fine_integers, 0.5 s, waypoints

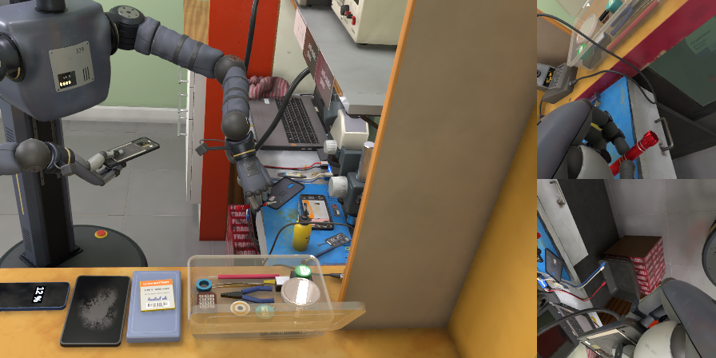R 394 -71 937, 7 99 16, 18 14 -97, 2, tips 15 36 124, 21 53 125, 5 53 125, -12 51 120, -27 49 109. L 670 126 822, 10 18 -98, -87 50 1, 0, tips 17 -35 106, 19 -56 107, 7 -45 64, -10 -43 57, -22 -42 51. Camera 1371 -853 1711, -47 69 -55, 78 61 10
39380,-7055,93700,-14152,-730,-2046,151,1484,3632,12433,2135,5283,12518,458,5282,12542,-1151,5094,11954,-2739,4906,10885,66970,12579,82220,-14848,25599,1656,13,1732,-3507,10606,1863,-5587,10725,653,-4452,6355,-998,-4275,5688,-2158,-4158,5145

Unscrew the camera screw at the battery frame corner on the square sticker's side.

39431,-5480,92500,-14144,-725,-2049,0,1739,6525,11137,1946,3344,11559,380,4777,12326,-1120,4775,11807,-2733,4880,10876,71262,12789,79220,-9684,27781,960,0,1746,-4010,10384,1925,-4989,10335,650,-4451,6384,-1006,-4300,5633,-2120,-4153,5131
